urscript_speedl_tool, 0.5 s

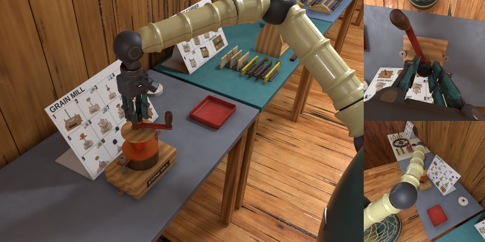R -142 637 812, 0 100 0, -70 0 -71, 31. Base. Camera 903, 0 63 77, 100 0 0

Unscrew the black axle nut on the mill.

speedl(in_tool([-0.001, 0.000, 0.002, 0.00, 0.00, 0.17]), a=5)
rq_move(153)
set_base([0.000, 0.000, 0.000])
